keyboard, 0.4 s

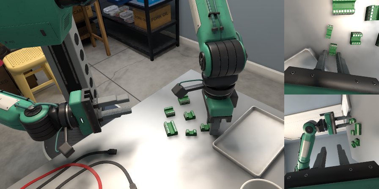R -84 359 392, 99 0 17, 0 100 1, 29. L 134 460 389, 0 100 1, 4 -1 100, 26. Camera 473, -8 64 76, 99 12 0

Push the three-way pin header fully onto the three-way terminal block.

L> a1 r53 s1
